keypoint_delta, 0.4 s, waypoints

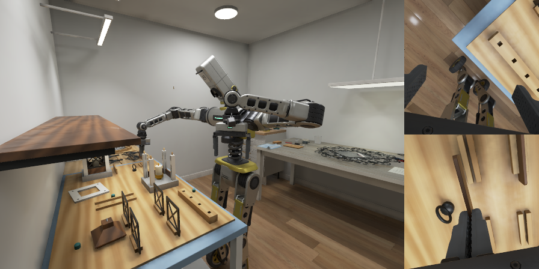R -452 368 1313, -6 100 -4, 84 7 55, 3. L 109 194 680, 0 100 0, -92 0 38, 110. Base. Camera 486, 0 17 99, 100 1 0

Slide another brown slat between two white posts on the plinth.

R576425409464489475455496470 L500500500 B500500500
